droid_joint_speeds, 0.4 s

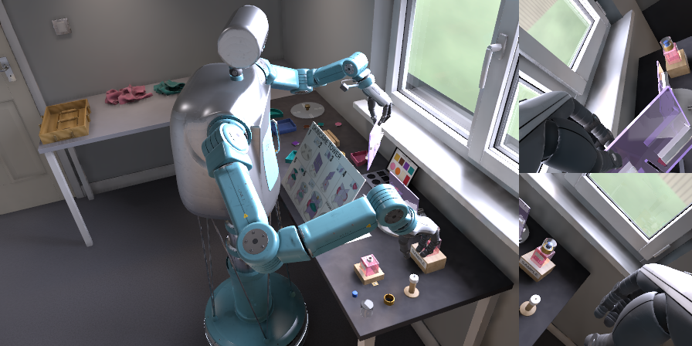R joints 47 62 -27 95 75 -72 -7, 520 -390 1062, 0 0 -100, 91 42 0, 21, tips 15 29 125, 21 65 126, 4 65 125. L joints 46 49 -29 114 58 -83 14, 494 250 1062, 0 1 -100, -89 45 0, 0, tips 15 -40 125, 21 -55 125, 4 -53 126. Torso joints 370. Base. Camera 303 -1139 1844, -15 80 -58, 99 13 -8

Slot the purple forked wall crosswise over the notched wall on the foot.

[0.00, 0.00, 0.00, 0.01, 0.00, 0.00, 0.01, 0.78, 0.000, 0.000, 0.000, 0.000, 0.000, 0.000, 0.000, 0.000, 0.000, -0.01, 0.01, 0.01, 0.00, 0.01, 0.00, 0.00, 1.00, 0.000, 0.000, 0.000, 0.000, 0.000, 0.000, 0.000, 0.000, 0.000, 0.000, 0.011, -0.062, -0.256]
